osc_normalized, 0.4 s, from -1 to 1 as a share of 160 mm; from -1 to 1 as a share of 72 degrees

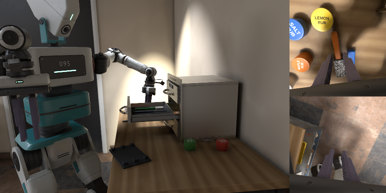R 419 -252 209, 1 0 -100, -51 -86 0, 22. L 109 548 48, -7 -12 -99, 86 -51 0, 30. Base. Camera 1031 -428 417, -68 71 -20, 73 69 -4

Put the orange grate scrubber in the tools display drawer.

[0.000, 0.000, 0.000, 0.000, 0.000, 0.000, 0.65, 0.002, 0.002, -0.111, 0.005, -0.002, -0.001, 0.86, 0.000, 0.000, 0.000]
